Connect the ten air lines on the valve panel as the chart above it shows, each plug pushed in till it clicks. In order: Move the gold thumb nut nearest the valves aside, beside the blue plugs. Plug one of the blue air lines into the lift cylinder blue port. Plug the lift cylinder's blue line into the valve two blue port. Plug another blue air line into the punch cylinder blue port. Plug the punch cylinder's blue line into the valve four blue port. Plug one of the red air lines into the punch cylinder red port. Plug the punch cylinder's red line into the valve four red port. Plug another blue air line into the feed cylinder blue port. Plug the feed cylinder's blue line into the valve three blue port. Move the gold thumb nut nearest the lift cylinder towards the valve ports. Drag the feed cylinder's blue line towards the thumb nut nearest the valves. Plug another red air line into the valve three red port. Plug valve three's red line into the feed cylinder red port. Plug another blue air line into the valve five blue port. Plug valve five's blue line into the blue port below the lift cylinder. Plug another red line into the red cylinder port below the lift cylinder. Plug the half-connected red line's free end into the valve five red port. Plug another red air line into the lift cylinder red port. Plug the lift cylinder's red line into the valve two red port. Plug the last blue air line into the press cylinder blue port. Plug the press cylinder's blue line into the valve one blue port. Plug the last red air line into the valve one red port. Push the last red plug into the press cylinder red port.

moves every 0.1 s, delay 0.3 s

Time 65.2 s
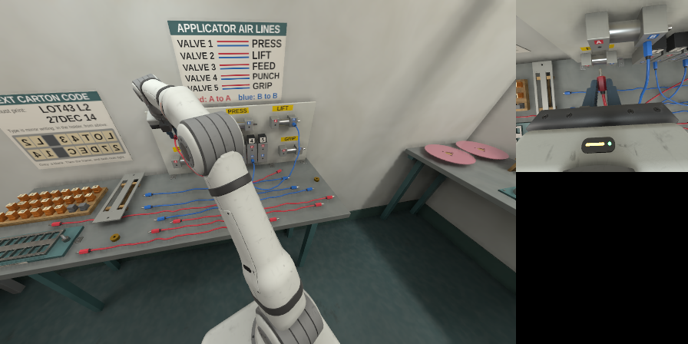C537 R412582417491587548598500519015e477543320 E471537

hold
hold
hold
hold
R500500500500501500500
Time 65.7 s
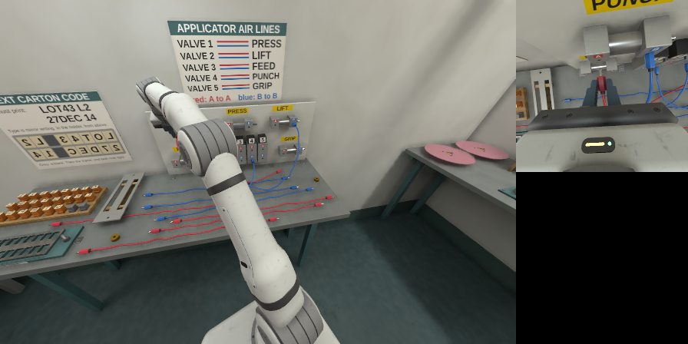C537 R411583420491587548598500518015e476544322 E471537

hold
hold
hold
hold
hold
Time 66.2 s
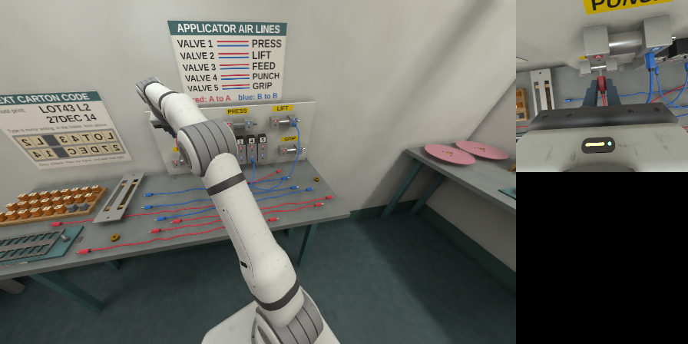C537 R411583420491587548599500517015e476544322 E471537

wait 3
R499500504
R498500508
R498501510499501499500
R498500510
R498500511500500500500
R498500511
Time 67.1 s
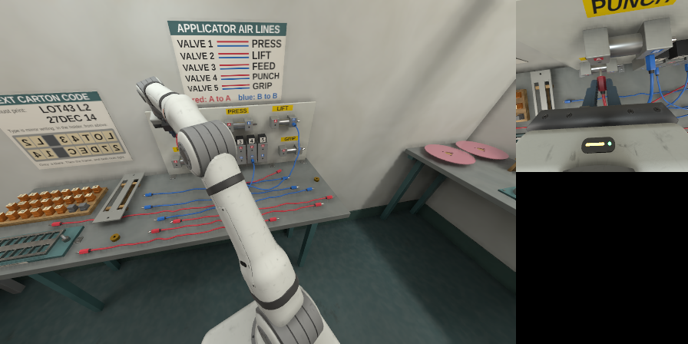C537 R411583422491587548599500517015e475546324 E471537

R498500511
R497500513
R498500512
R498500513
R498500513
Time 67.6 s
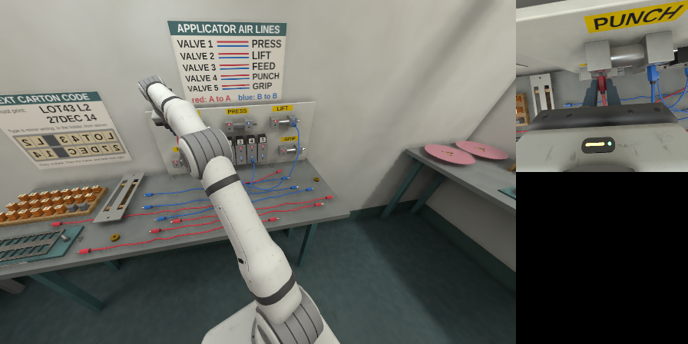C537 R409583427492588547599500516015e471554331 E471537

R498500511
R499500506
R501499497
R501499496
hold
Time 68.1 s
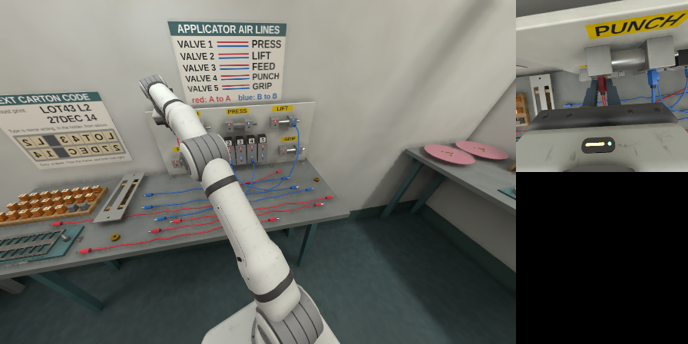C537 R409583429493588546599500516015e470555332 E471537

hold
R501499497499500500511
hold
hold
R500499498
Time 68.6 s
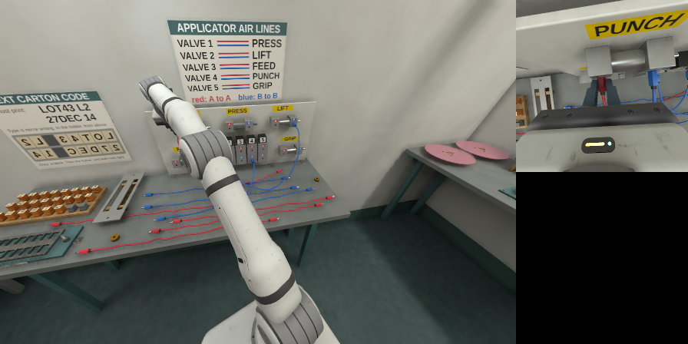C537 R409584428492587549599500517015e472552329 E471537

R500497498
R502484489500501500500
R505471481
R514467479500503500500
R525471484500506500500
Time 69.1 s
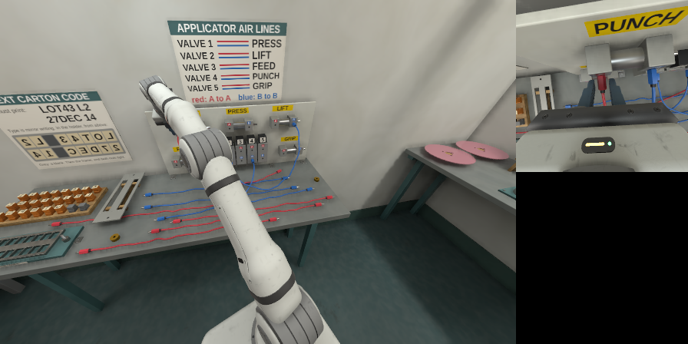C537 R410582427492587548599500516026e472551328 E471537

R539482494500510499500
R550491502500512499500
R554500509500513500500
R555505511500514500500
R554510511500514500500
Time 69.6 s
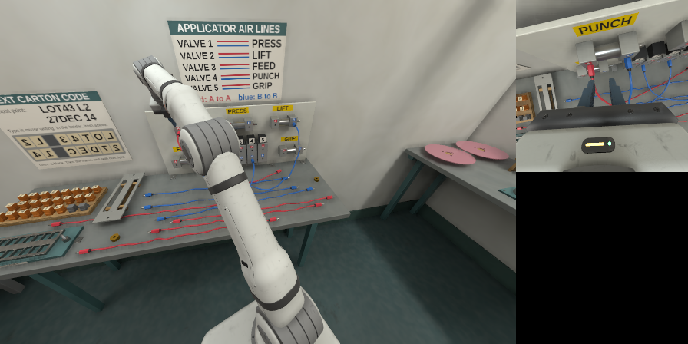C537 R423569420498587549600500505026e481541321 E471537

R552514512500513500500
R551519512500513499500
R550522511500513499500
R548525510500513500500
R548527510500513500500
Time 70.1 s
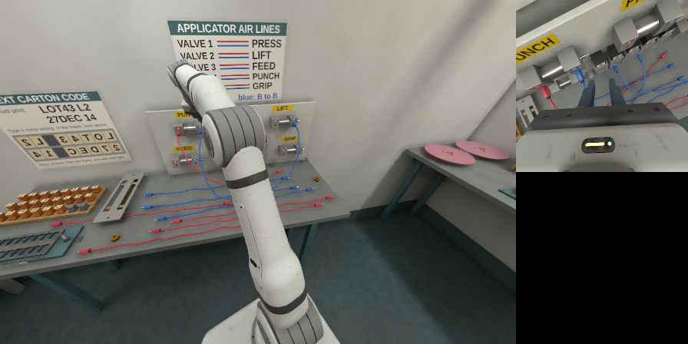C537 R451574427509587548598501481026e492535319 E471537

R546529510500513499500
R545530510500513499500
R545529510501513500500
R546529510501513500500
R546529510500513499500
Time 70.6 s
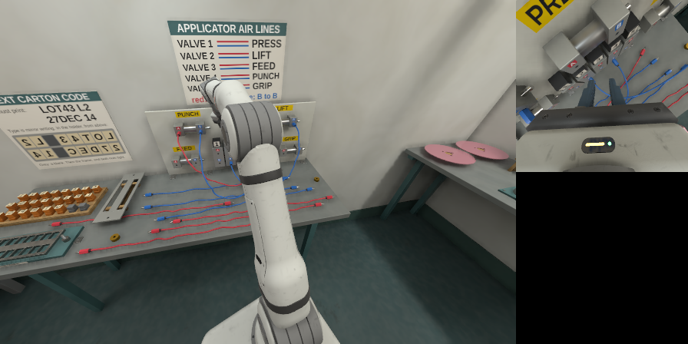C537 R474587432519587545592500460026e498535320 E471537

R546529510500513499500
R547527511500513500500
R547527510500513500500
R545529510500513500500
R544530509500513499500
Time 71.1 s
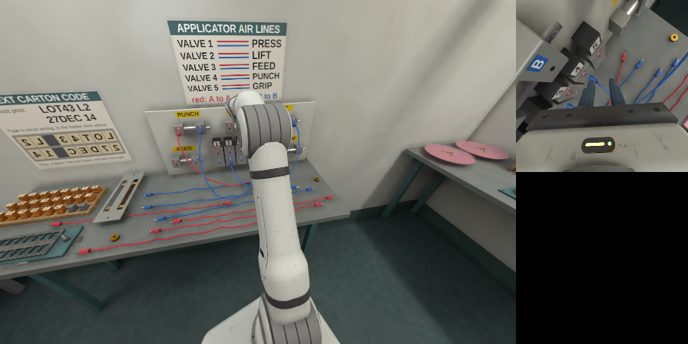C537 R501604438531587539578500438026e505538328 E471537

R540530509500512499500
R534532508500511500500
R524533505501508500500
R515534503501506499500
R507535501
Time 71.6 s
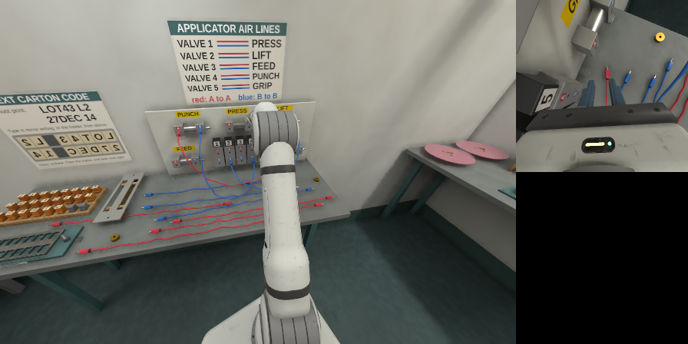C537 R524620444539587530562500421026e511546338 E471537

R502534500500502500500
R500521499
hold
R500500499
hold
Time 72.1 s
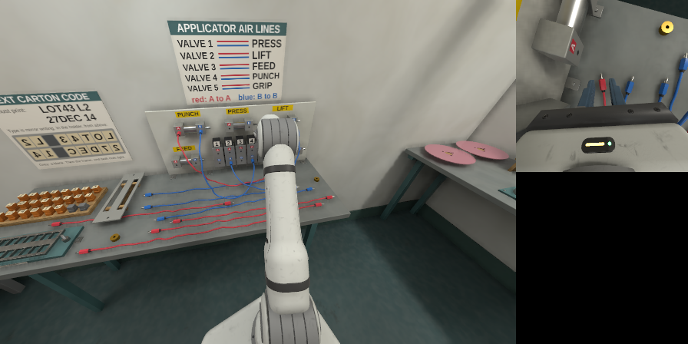C537 R530638445542587527555500416026e512551344 E471537

R500502500
R500511500500497500500
R499521501499494500500
R500521501499494500500
R500515500
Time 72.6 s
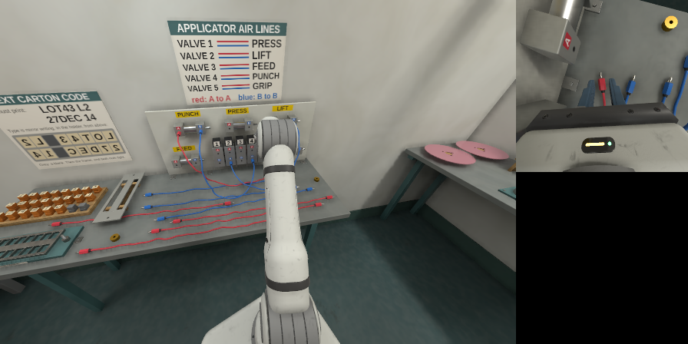C537 R530639445542587528555500417026e512551345 E471537

R500510499
R500509500
R500506500
hold
hold
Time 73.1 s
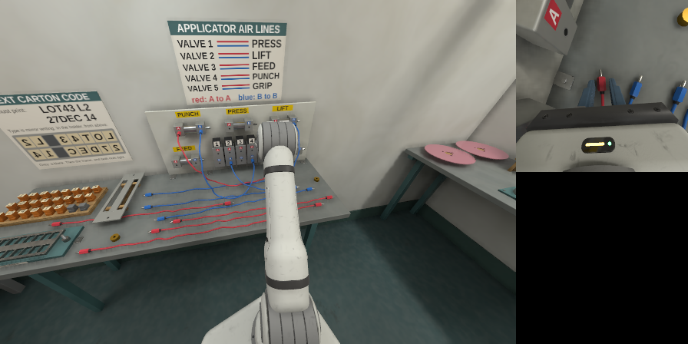C537 R529648446540587530561499420026e512554347 E471537

R500499500500499500474
hold
hold
R500500500
hold
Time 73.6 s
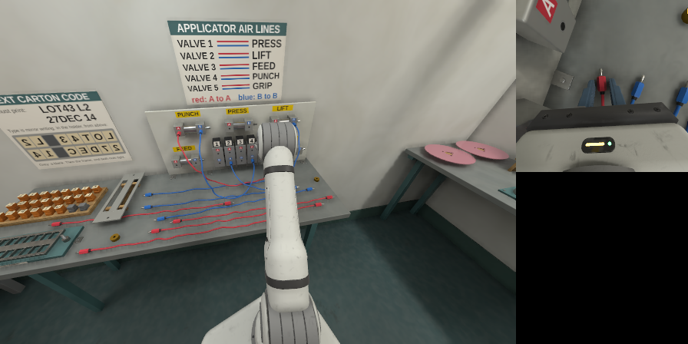C537 R530649446540587530561499421026e512554347 E471537

hold
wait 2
R502485491500499500500
R504470481500498500500
R503462476501496501500
R500464477500493501500
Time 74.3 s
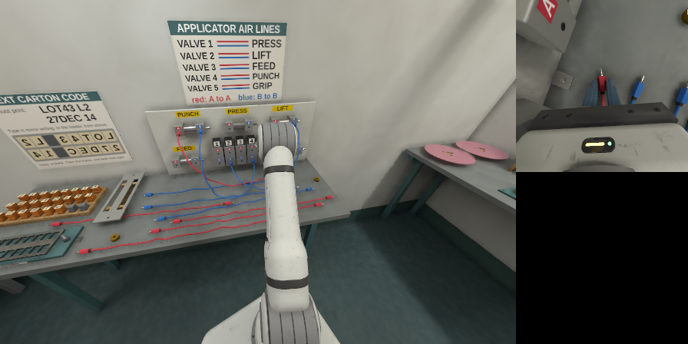C537 R530649445540587530561499421015e512552345 E471537

R494468480499489500500
R488471481499485500500
R482477485500482500500
R480482488500482501500
R478485491499482501500
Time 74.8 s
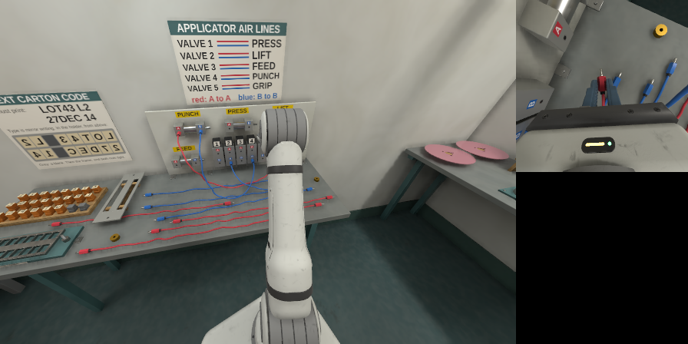C537 R530632435536587535570500428015e514540332 E471537

R476486492499482501500
R475486492500481500500
R474486493500481500500
R475487495499482501500
R475488496499482501500
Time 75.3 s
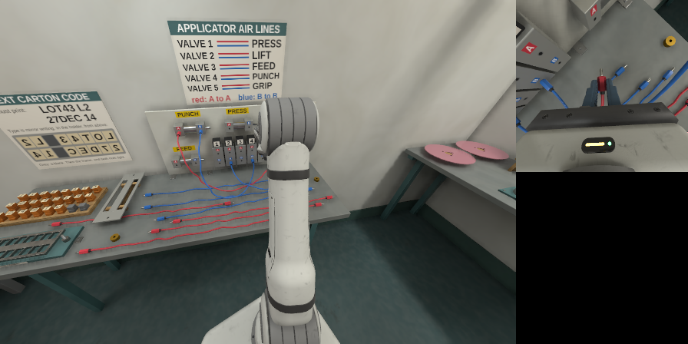C537 R517622428521587544591500458015e513531317 E471537

R477488496500482501500
R479488496500482501500
R480490499499481500500
R481493504499482500500
R483499515500485500500
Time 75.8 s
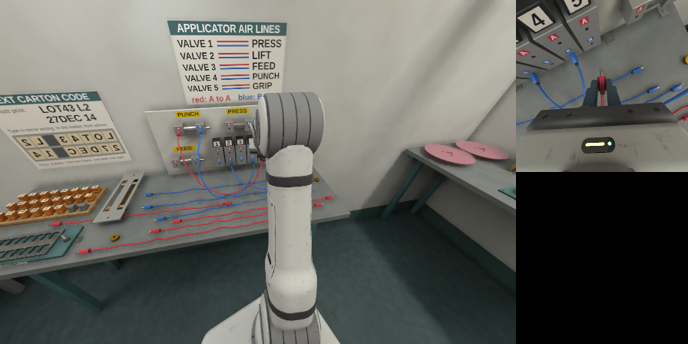C537 R504615425505587548600500491015e513528311 E471537

R485505525500488501500
R489511532500491501500
R493512531500494500500
R496507519
hold
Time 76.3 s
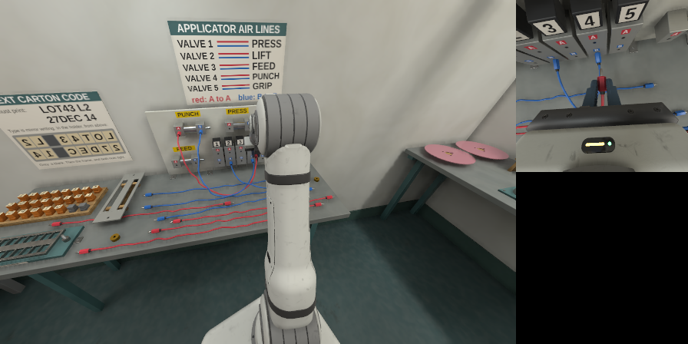C537 R495614432491588547598500518015e512533320 E471537

R500499500
hold
hold
hold
hold
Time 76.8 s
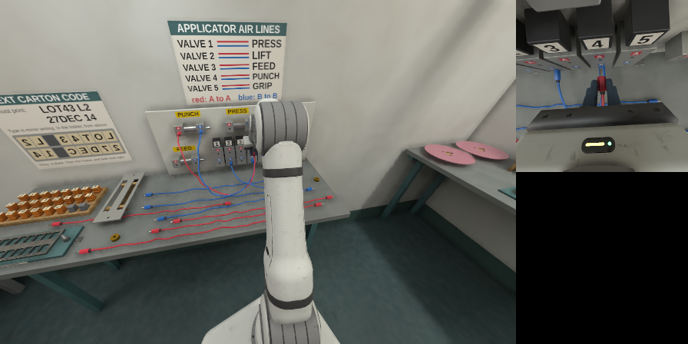C537 R494617439490588547598500522015e511535325 E471537

hold
R499500504
R498500508
R498501510
R498500510
R498500510
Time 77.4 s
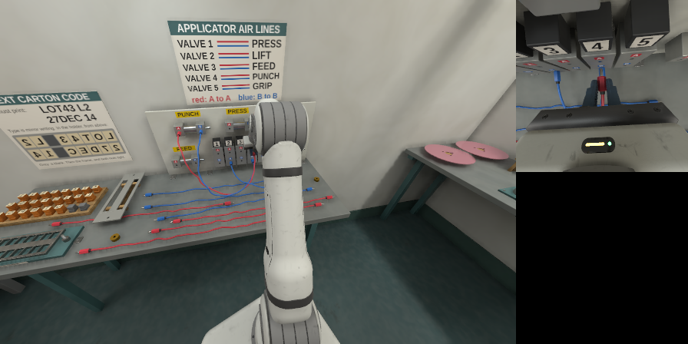C537 R493617441490588547598500522015e511536326 E471537

R497500511
R498500511
R498500512
R498500512
R498500513
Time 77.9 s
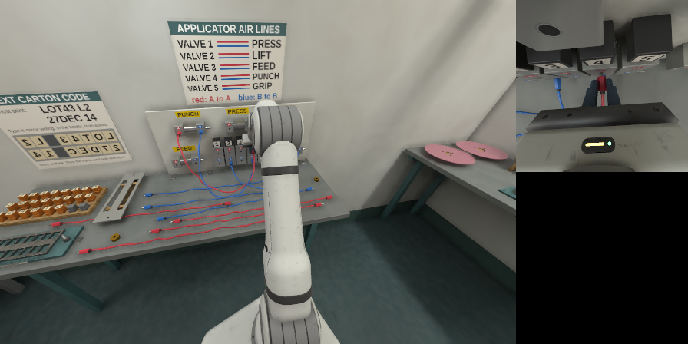C537 R492617445490588546598500522015e510539331 E471537

R498500510
R498500509
R499500504
R500500500
R500500499
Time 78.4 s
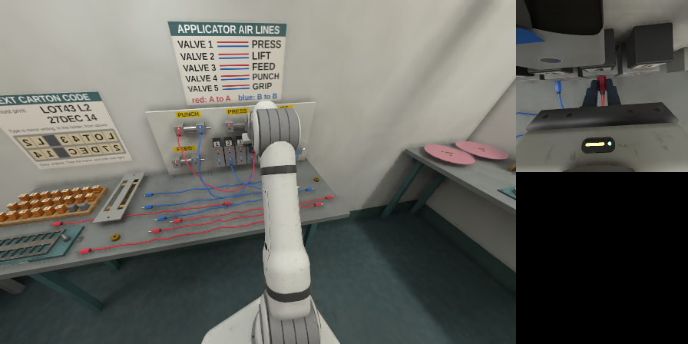C537 R492617447490589544598500522015e509541333 E471537

hold
hold
R500499499
R500499499500500500511
hold
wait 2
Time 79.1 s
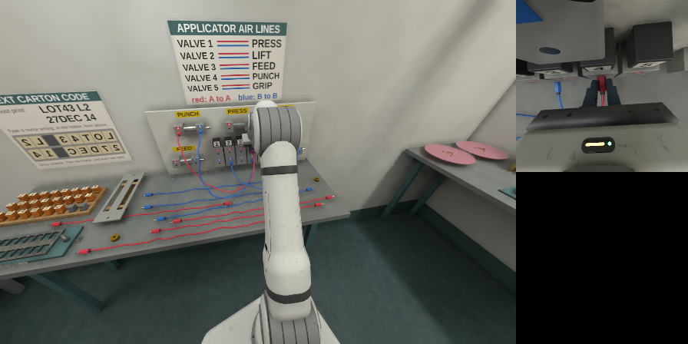C537 R492617446490588547598500522015e510540331 E471537

R502492494
R504477484500499500500
R502465476500497500500
R496463473500495501500
R487466472500493500500
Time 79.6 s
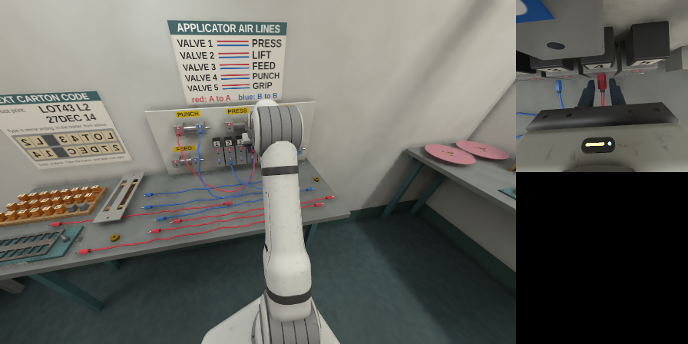C537 R492615444490588547598500522026e510539329 E471537

R479466470500490500500
R472466468500488500500
R468467468500487500500
R464469467500485500500
R462471467499484501500
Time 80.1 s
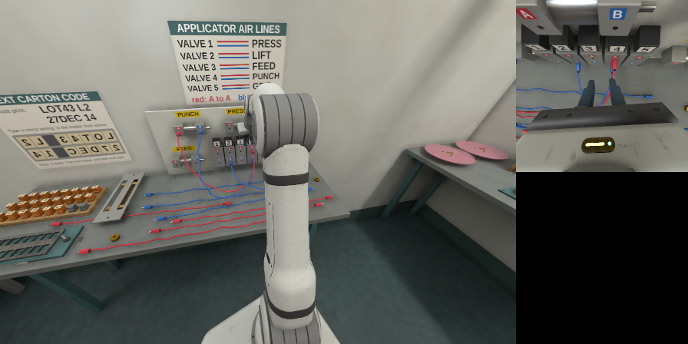C537 R485594428482587545593500536026e511528311 E471537

R460473468499484501500
R457476470500484501500
R453482471500483500500
R450487473500483500500
R448494476500483501500
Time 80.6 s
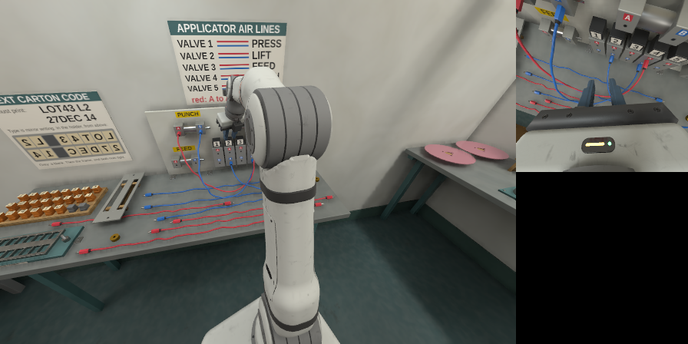C537 R464579410470587538579500561026e509525299 E471537

R446502479500483501500
R446510483500484501500
R446515488500485501500
R447519491500485501500
R448523493500484501500
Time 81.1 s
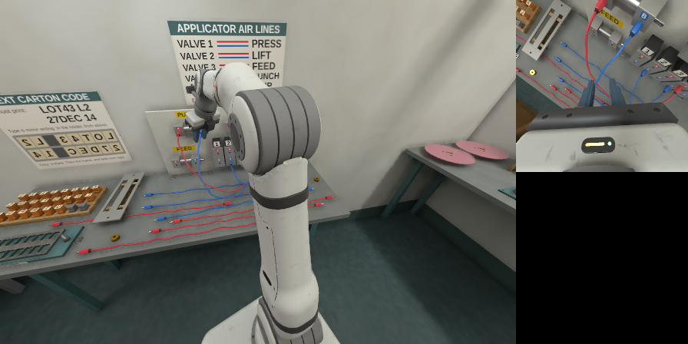C537 R437578397460587528557500582026e503525299 E471537

R449526495500484501500
R450527497500485501500
R451529499500485500500
R452531500500484500500
R454532501500484501500
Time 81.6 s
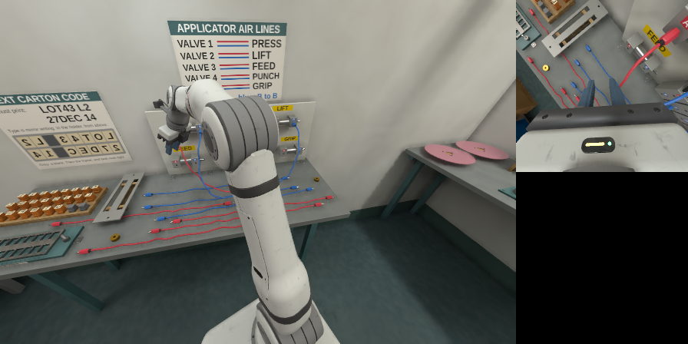C537 R409590394453587516532500595026e491532310 E471537

R455533503500485501500
R456535504500485501500
R457537504500485501500
R461537503500486501500
R466535503500488501500
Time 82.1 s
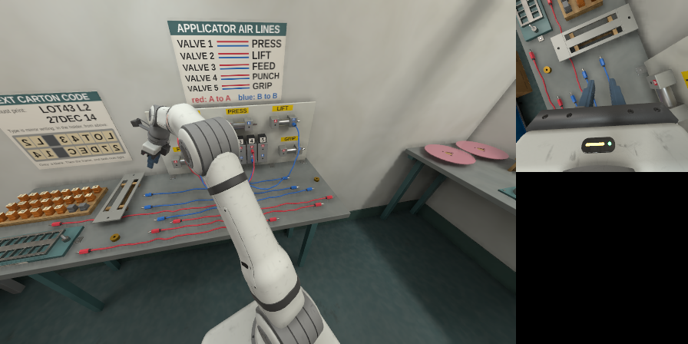C537 R384607394451587501503500600026e473547324 E471537

R473535503500490501500
R481535502500492501500
R490536501500495501500
R496537500500497501500
R499529499
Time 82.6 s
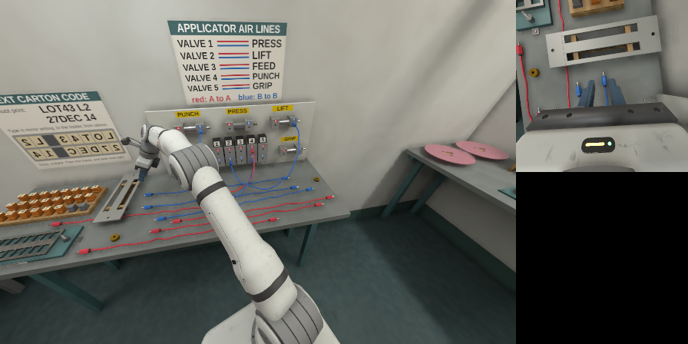C537 R368627396451587491482501598026e460567334 E471537

R501514500
hold
hold
hold
R499511500
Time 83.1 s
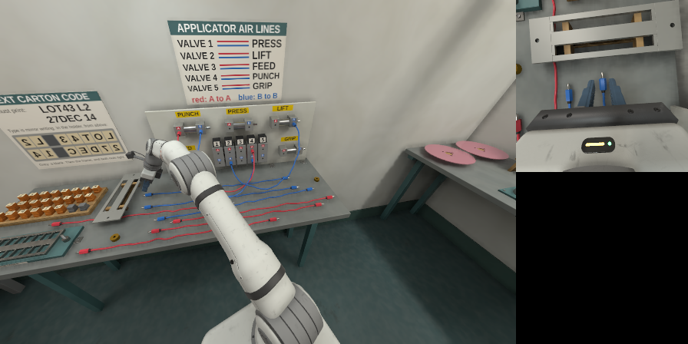C537 R367639396451586489479500598026e458570336 E471537

R499521500501501499500
R499523500
R500515499
R501510499
R500509500
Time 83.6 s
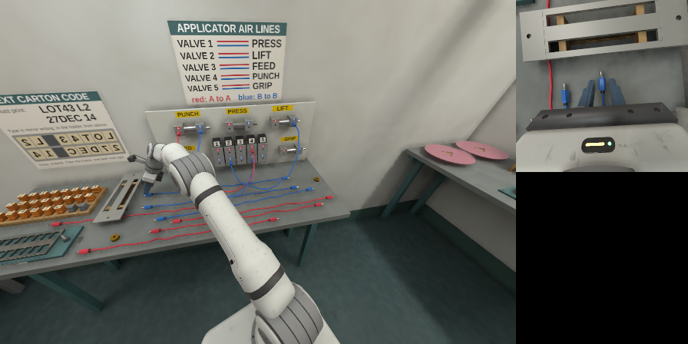C537 R366645396452587490480500598026e457572336 E471537

hold
hold
R500499499500500500474
hold
R500500500
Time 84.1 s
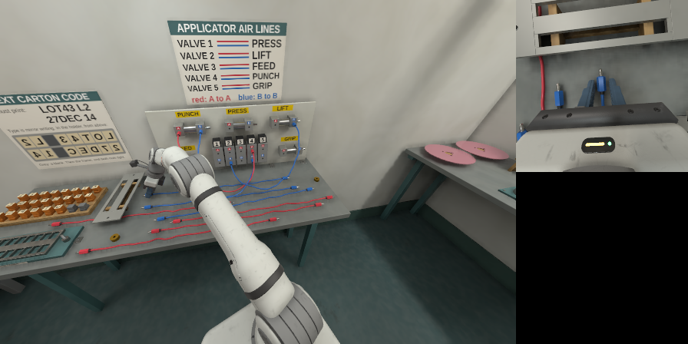C537 R366649396451587490480500598026e457574337 E471537

hold
hold
hold
R500481500501501500500
R501462499502504500500
R504451497505508499500
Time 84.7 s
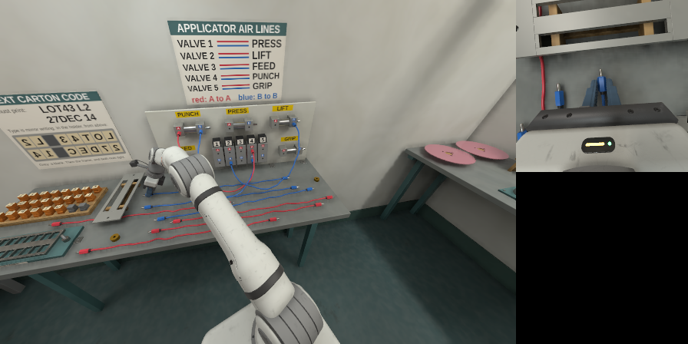C537 R366649396452587490480500598015e457574337 E471537

R508455495506512498500
R510460493508515497500
R513465493509517497500
R514468492509517497500
R514471492509517496500
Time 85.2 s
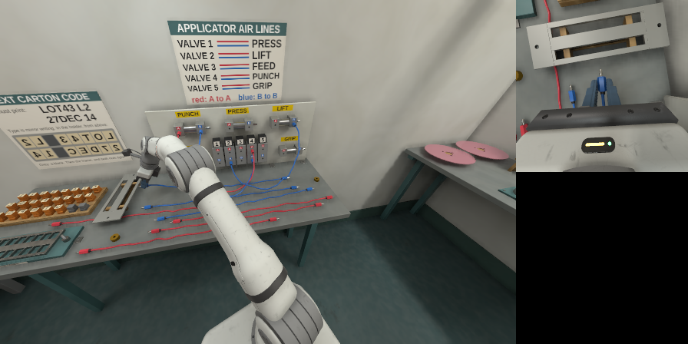C537 R368632395452588501491494599015e461562330 E471537

R514473493509518496500
R514475493509518496500
R515478495509518496500
R516482496509518495500
R516487498508518495500
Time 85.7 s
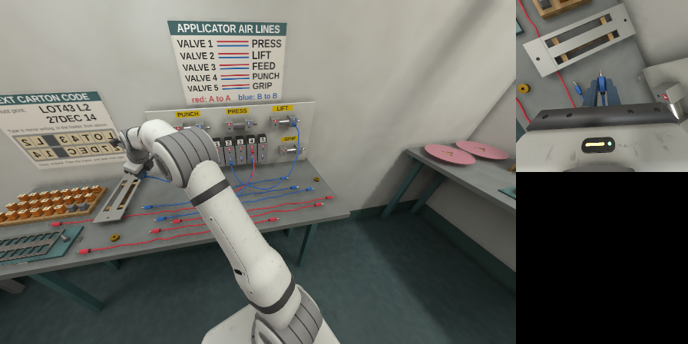C537 R375615391461587529522478595015e467545315 E471537

R516490500508517495500
R516494503508518495500
R516498504508518494500
R516504507508518494500
R517509509507518493500
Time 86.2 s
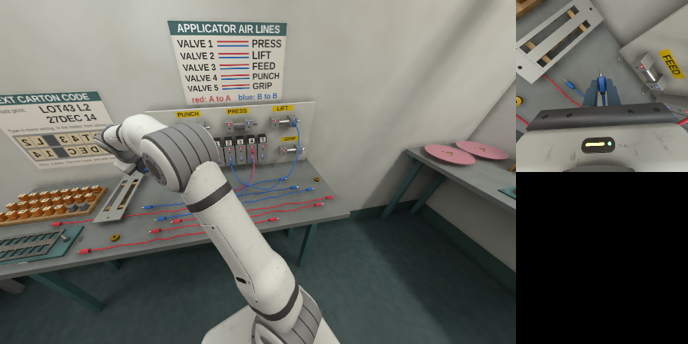C537 R384606390483582554550460577015e469540306 E471537

R518515511506518493500
R518518513506517493500
R519521515507517492500
R520522515507518492500
R523522515506518492500
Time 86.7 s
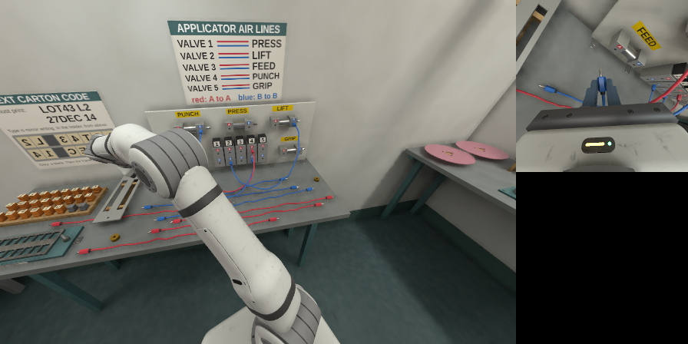C537 R393610394512575565566445551016e461546308 E471537

R528520516505517493500
R537515517505515494500
R544511519504513494500
R537508526502508496500
R522509533501504498500
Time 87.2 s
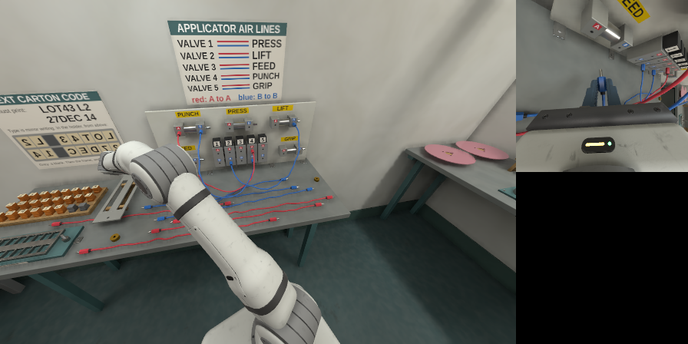C537 R404621402540565565570433525016e454555315 E471537

R510509537
R505509535
R502505522
R500502508
hold
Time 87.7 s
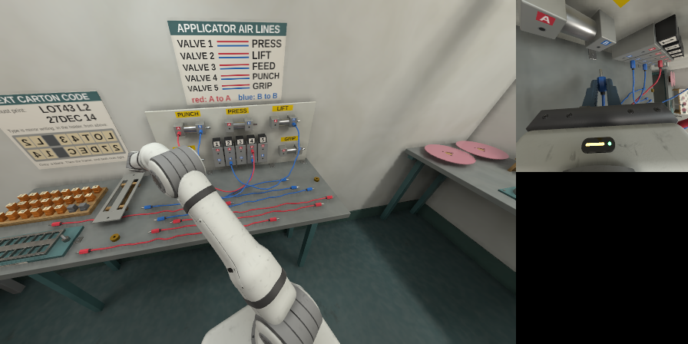C537 R419626417552560561568428513016e456562325 E471537

hold
R499500504499500500500
R498501508499500501500
R498501510
R498500510
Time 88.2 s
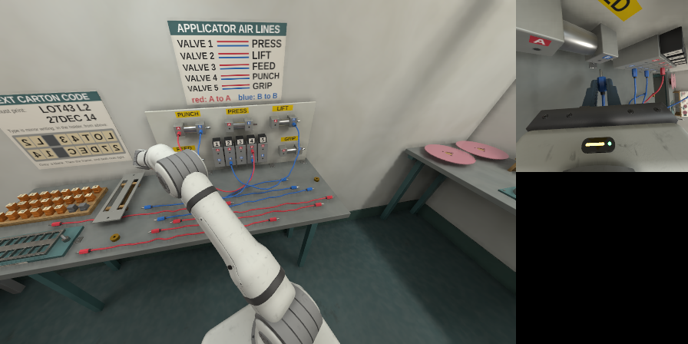C537 R419627423552560561568428513016e455566329 E471537

R497499510
R497500511
R497501511
R497501512500499500500
R497501512
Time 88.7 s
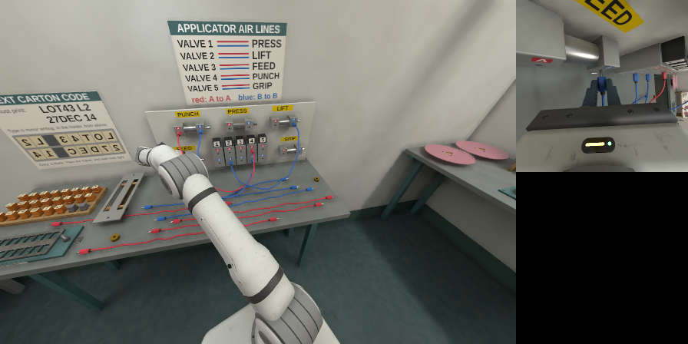C537 R418628428552560560568428513016e454571332 E471537

R497501513
hold
hold
R499500504
R500500499
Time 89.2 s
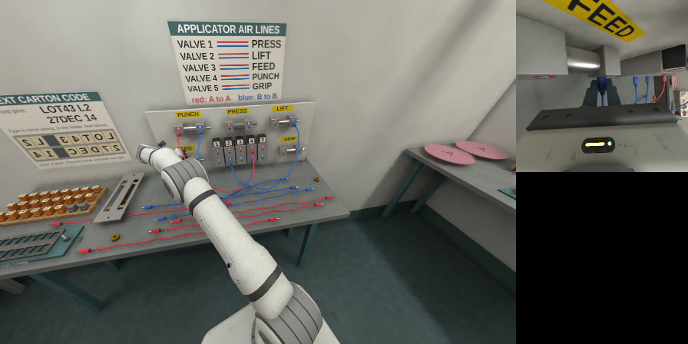C537 R417628431553561559568428513015e452576335 E471537

R500500498
hold
hold
R500500498500500500510
hold
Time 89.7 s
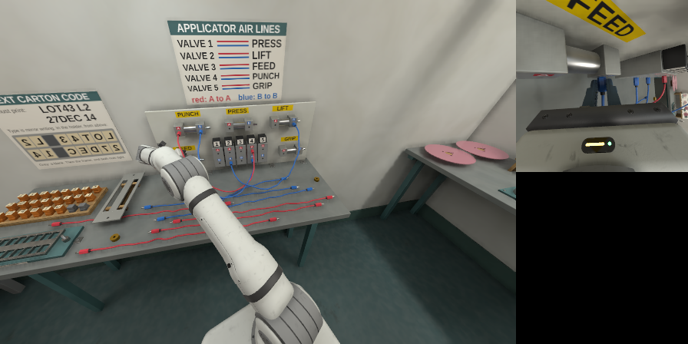C537 R418628431552560561568428513015e453573333 E471537

hold
hold
R499498498
R493491487
R488483474
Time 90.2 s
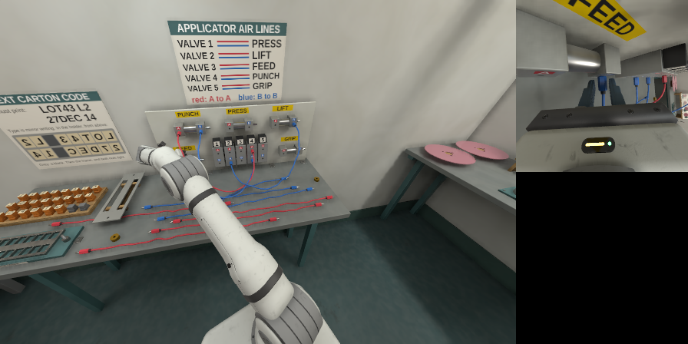C537 R418628430552560561568428513025e454572333 E471537

R487482460
R490485452499499500500
R495486450
R499484451499501501500
R504481454499505503500
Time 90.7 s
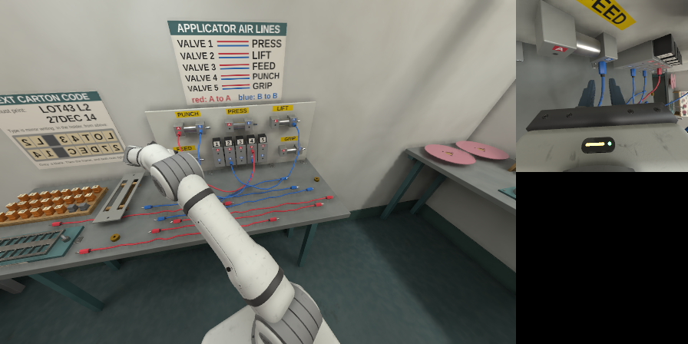C537 R413621415551560561568428514025e453563323 E471537

R507476456499509505500
R510473455499512506500
R513473453498514506500
R521476457499516507500
R530480465500518508500
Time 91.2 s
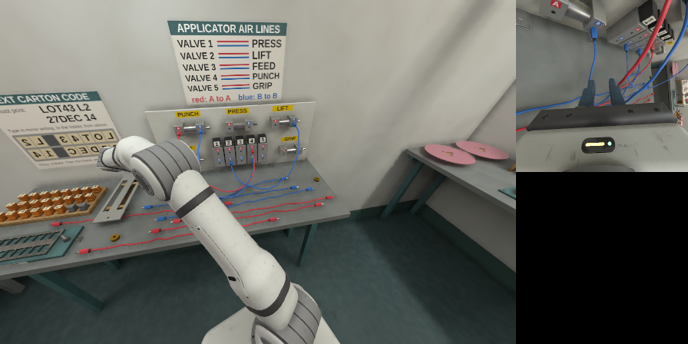C537 R415610390553564555574433508025e459548310 E471537

R541487477501518509500
R549494487501518509500
R554499495501518508500
R555502500502517507500
R555504505503516507500
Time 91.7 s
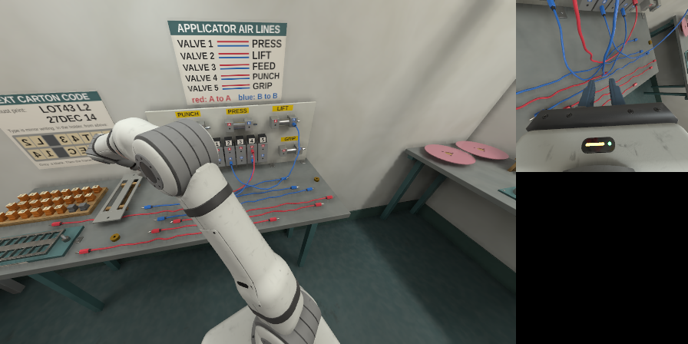C537 R433602375556573539582445484025e474535302 E471537

R555506508503515507500
R554507510503514506500
R552508512503513506500
R552508514503513506500
R552508516504514506500
